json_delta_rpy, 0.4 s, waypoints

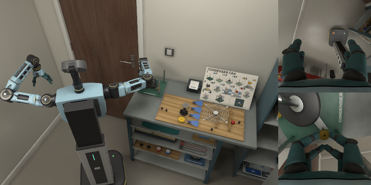R 437 -519 88, -6 4 -100, -80 60 7, 19, tips 18 -18 130, 19 17 130, -19 5 127, -19 -6 127. L 339 321 314, 0 0 -100, 0 -100 0, 112, tips 19 66 131, 19 -66 131, -19 -66 131, -19 66 131. Base. Camera -1145 -244 1457, 72 -10 -69, -18 -98 -4

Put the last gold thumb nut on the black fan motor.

{"right": {"position": {"x": -0.3, "y": 0.5, "z": -9.9}, "rotation": {"roll": -0.1, "pitch": 0.2, "yaw": -0.3}, "grip": 0.04, "thumb": {"thumb_x": 0.0, "thumb_y": 18.0, "thumb_z": -7.0}, "index": {"index_x": 0.0, "index_y": -29.0, "index_z": -15.0}, "middle": {"middle_x": 0.0, "middle_y": -16.0, "middle_z": -10.0}, "ring": {"ring_x": 0.0, "ring_y": 16.7, "ring_z": -9.7}}, "left": {"position": {"x": -0.4, "y": -0.6, "z": 0.3}, "rotation": {"roll": 0.0, "pitch": -0.1, "yaw": 0.0}, "ring": {"ring_x": 0.0, "ring_y": 0.1, "ring_z": 0.0}}, "base": {"forward": 0.4, "left": 0.5, "turn_left": 0.0}}
